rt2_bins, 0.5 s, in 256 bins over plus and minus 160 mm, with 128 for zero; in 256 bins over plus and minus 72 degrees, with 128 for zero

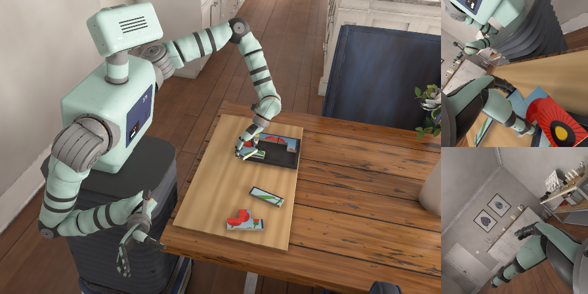R 299 -409 983, 83 -53 13, -54 -84 2, 81, tips 13 -10 103, 18 89 104, 3 90 105. L 421 224 839, 0 -1 -100, 55 83 -1, 73, tips 13 5 105, 17 -81 105, 4 -81 105. Base. Camera 572 -854 1733, -18 76 -63, 97 25 3

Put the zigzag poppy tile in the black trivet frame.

0 128 128 128 128 128 128 0 128 128 128 128 128 128 128 128 128 144 177 124 128 127 66 71 127 128 128 128 128 128 128 128 128 128 128 128
